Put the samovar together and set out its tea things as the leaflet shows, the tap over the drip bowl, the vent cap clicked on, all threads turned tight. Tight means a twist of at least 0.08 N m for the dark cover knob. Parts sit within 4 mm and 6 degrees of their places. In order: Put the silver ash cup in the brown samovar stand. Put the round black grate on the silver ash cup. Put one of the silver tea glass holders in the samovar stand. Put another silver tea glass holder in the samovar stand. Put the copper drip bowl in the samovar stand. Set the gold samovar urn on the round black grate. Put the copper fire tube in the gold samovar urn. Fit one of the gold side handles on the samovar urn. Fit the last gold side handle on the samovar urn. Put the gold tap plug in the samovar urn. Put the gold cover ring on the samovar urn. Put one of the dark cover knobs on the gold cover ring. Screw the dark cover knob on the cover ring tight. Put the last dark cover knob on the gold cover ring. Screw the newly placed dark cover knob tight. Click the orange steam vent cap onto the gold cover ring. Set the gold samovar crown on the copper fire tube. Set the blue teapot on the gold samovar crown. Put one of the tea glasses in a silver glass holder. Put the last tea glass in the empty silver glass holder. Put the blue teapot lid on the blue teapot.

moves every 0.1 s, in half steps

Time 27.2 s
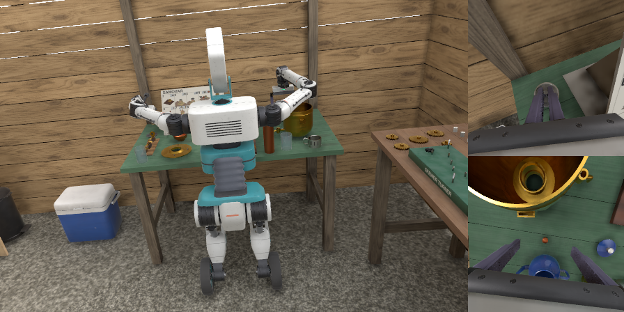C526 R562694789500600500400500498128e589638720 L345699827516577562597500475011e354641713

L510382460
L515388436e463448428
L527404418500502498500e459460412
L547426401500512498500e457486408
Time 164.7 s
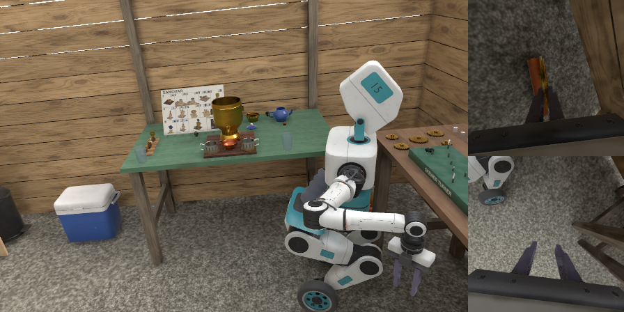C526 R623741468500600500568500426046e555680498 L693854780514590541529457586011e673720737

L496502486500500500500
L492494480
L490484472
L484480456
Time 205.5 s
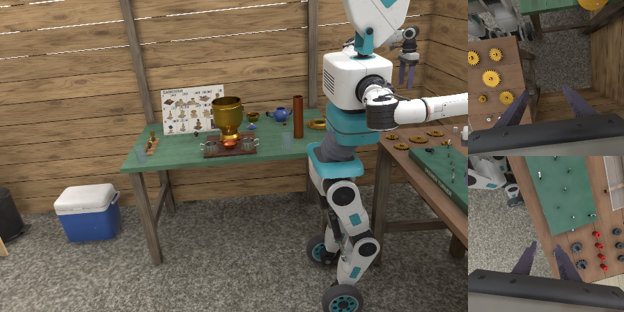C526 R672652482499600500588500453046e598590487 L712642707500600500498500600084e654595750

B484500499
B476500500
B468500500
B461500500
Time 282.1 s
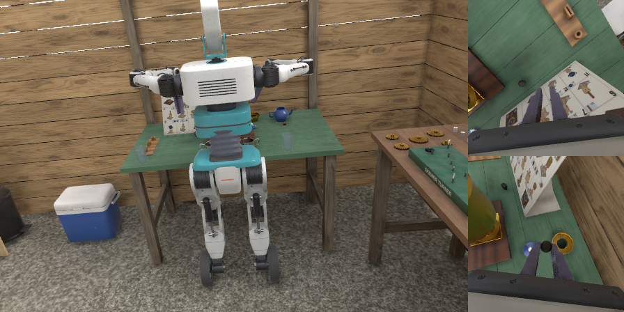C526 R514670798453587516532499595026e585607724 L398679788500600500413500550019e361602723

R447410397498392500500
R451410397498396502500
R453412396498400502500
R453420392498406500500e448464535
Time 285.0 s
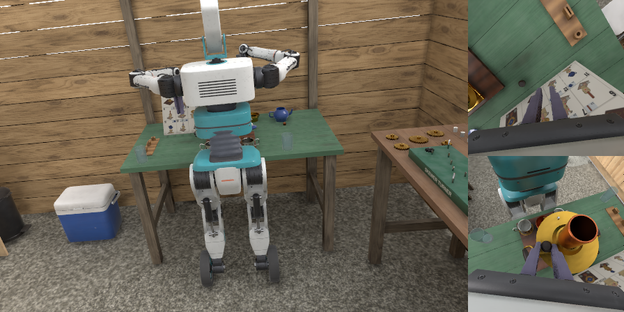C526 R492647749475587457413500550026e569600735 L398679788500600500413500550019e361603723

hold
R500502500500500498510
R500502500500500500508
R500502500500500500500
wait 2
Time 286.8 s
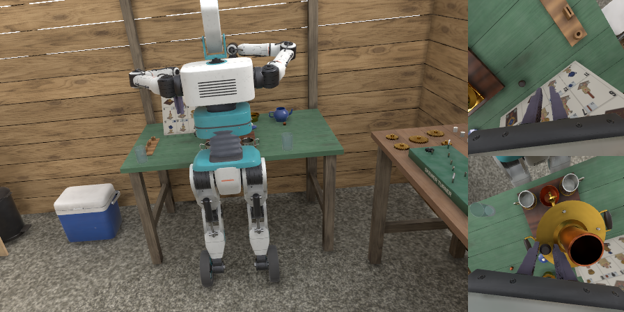C526 R492647749500600500411500545034e565588736 L398679788500600500413500550019e361603723

R502500500500440500500
R500500500500430500500
R500500500498426500500
R500500500498442500500
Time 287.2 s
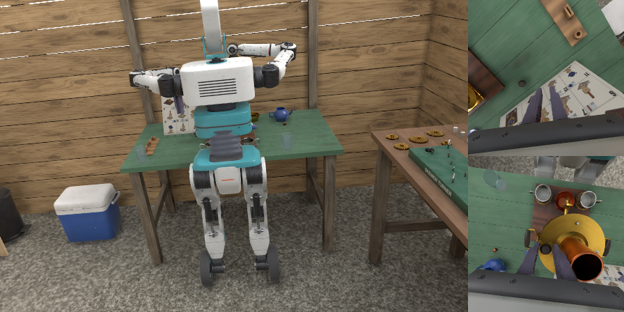C526 R492647749500600500400500501034e565589736 L398679788500600500413500550019e361602723

R500500500500472500500
hold
hold
R500500500500500500488
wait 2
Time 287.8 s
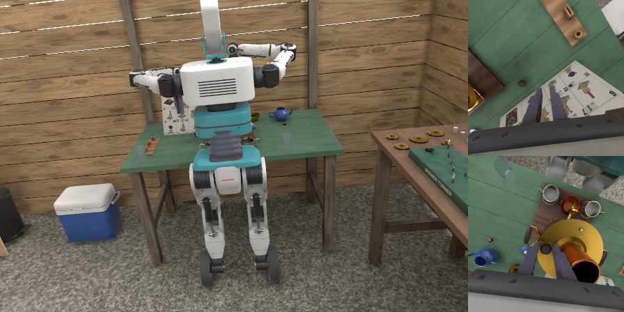C526 R492647749500600500402500481034e565590736 L398679788500600500413500550019e361602723

hold
hold
hold
R500500500500510500500
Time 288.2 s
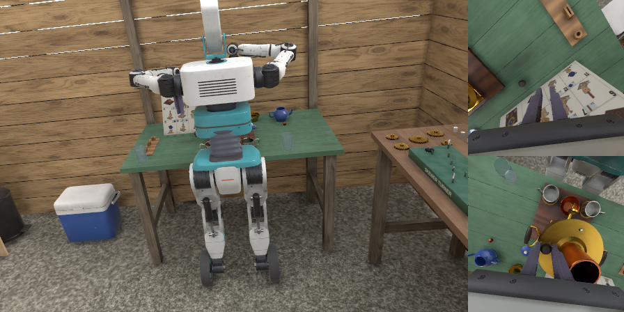C526 R492647749500600500402500482027e565590736 L398679788500600500413500550019e361602723

R500502500500524500494
R500502500500548500500
R500502500500578500500
R500502500500598500500e502482496
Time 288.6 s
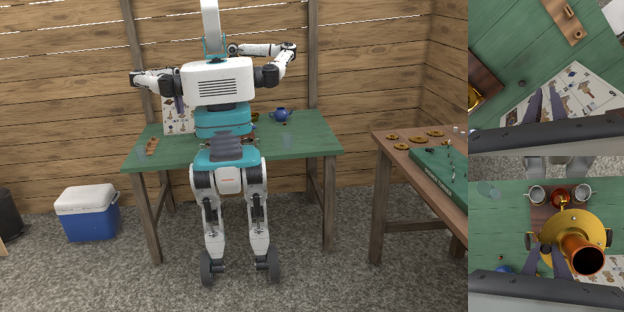C526 R492647749500600500402500518027e565589736 L398679788500600500413500550019e361602723

R498502500500604500500
R498502500500606500500
R498502500500606500500
R498502500500604500500
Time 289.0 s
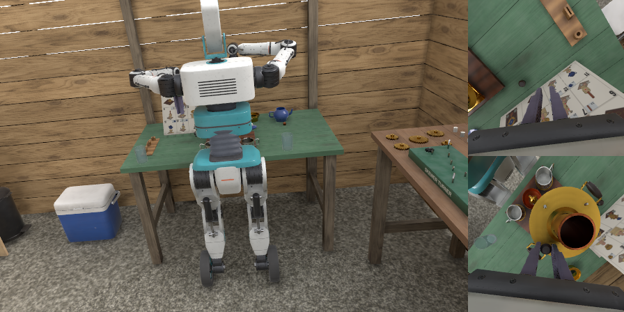C526 R492647749500600500452500588027e565586735 L398679788500600500413500550019e361602723

R498502500500604500500
R498502500500606500500
R498502502500606500500e498482496
R498502502500604500500
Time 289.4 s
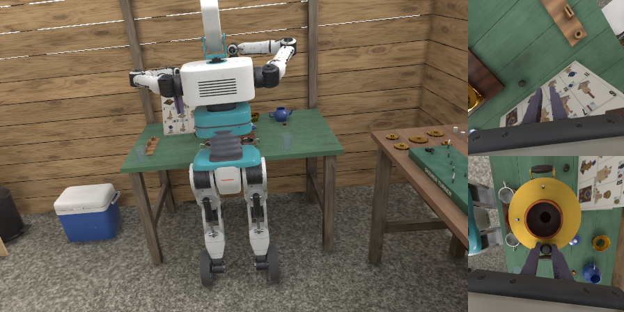C526 R492647749500600500528500596027e566583734 L398679787500600500413500550019e361602723

R498502502502604500500
R498500502502606500500
R498500502500606500500
R498500502502604500500e498478494
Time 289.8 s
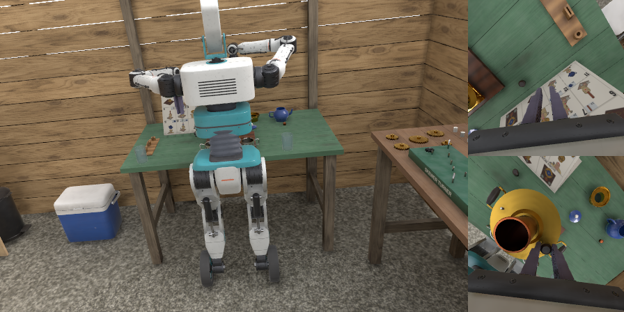C526 R492647749500600500588500547027e565580734 L398679788500600500413500550019e361602723

R498500502502604500500
R498500502500606500500
R498500502500606500500
R498500502500604500500
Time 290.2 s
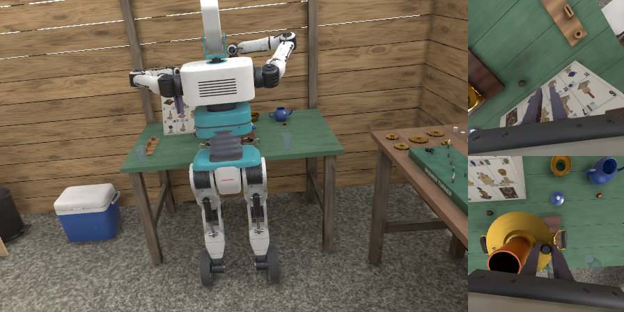C526 R492647749500600500598500480027e565576732 L398679788500600500413500550019e361602723

R500500502500604500500e496474492
R500500502500582500500
R500500500500540500500
hold
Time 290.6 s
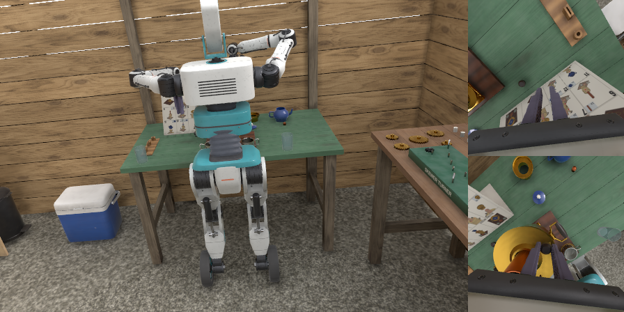C526 R492647749500600500572500430027e565572731 L398679788500600500413500550019e361602723

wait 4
R500500498
hold
hold
hold
R500500498500500500510
R500500498500500500508
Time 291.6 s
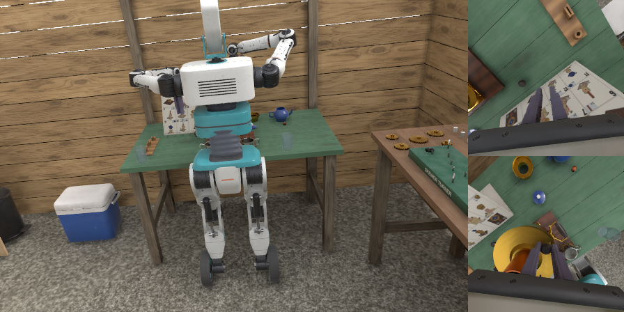C526 R492647749500600500572500431027e565572731 L398679788500600500413500550019e361602723

R500500500
hold
hold
hold
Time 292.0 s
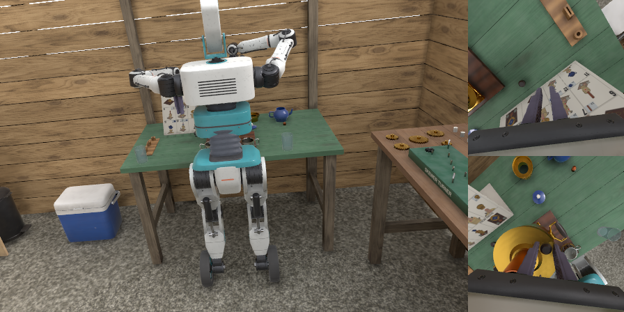C526 R492647749500600500572500431035e565572731 L398679788500600500413500550019e361602723

R500500500500492500500
R500500500500478500500
R500500500500452500500
R500500500500422500500
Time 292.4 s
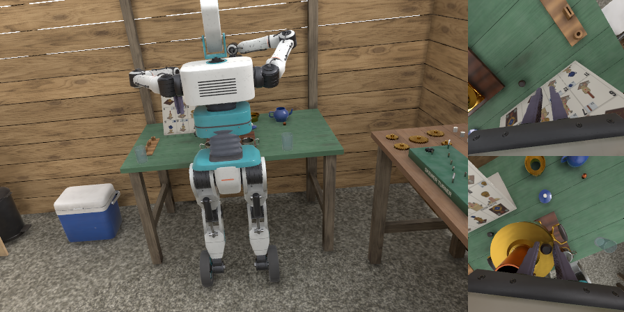C526 R492647749500600500584500445035e565573732 L398679788500600500413500550019e361602723

R500500500500402500500
R500500500500398500500
R500500500500396500500
R500500500500396500500
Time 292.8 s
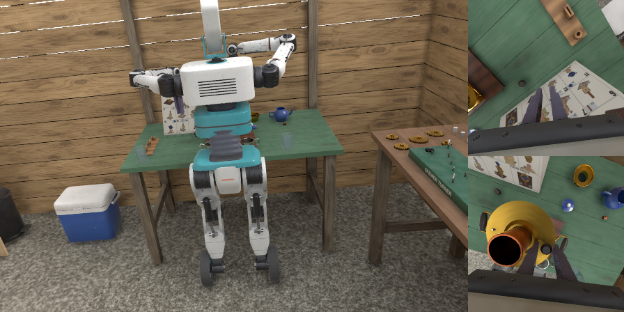C526 R492647749500600500596500527035e565578733 L398679788500600500413500550019e361602723

R500500500500396500500e500514504
R500500500500396500500
R500500500500398500500
R500502500500398500500
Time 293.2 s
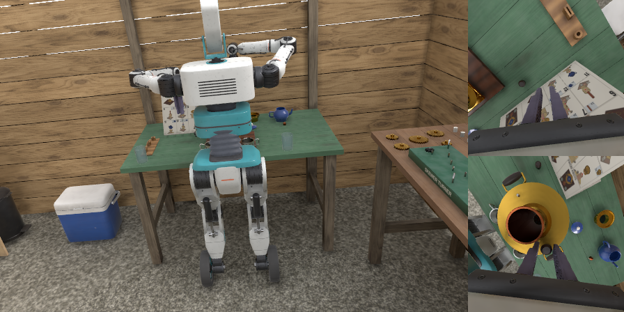C526 R492647749500600500550500587035e565581734 L398679788500600500413500550019e361602723

R500502500500396500500e502510502
R500500500500396500500
R500498500500396500500
R500500500500396500500
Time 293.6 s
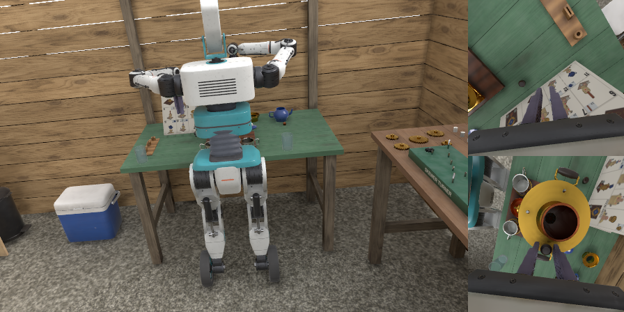C526 R492647749500600500483500599035e566584735 L398679788500600500413500550019e361602723

R500500500500396500500
R500502500500396500500
R498500500500398500500e500508502
R500500500500398498500
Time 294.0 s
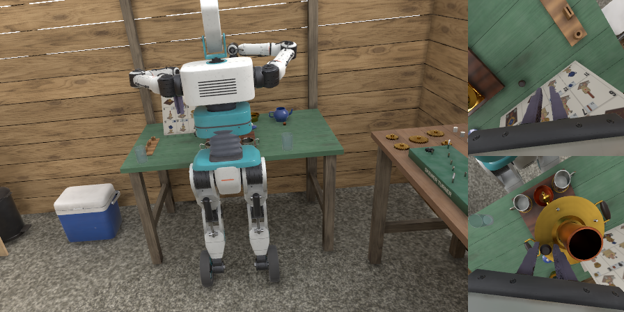C526 R492647749500600500414500551035e566587735 L398679788500600500413500550019e361602723

R500500500500396498500
R500500500500396500500
R500500500500420500500
R500500500500462500500
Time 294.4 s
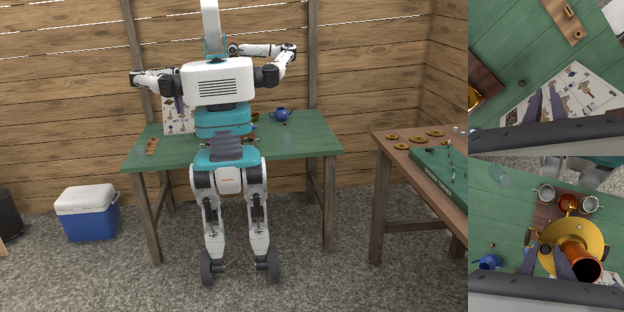C526 R492647749500600500400500491035e565590736 L398679788500600500413500550019e361602723

R500500500500490500500
hold
R500500500500500500488
hold
hold
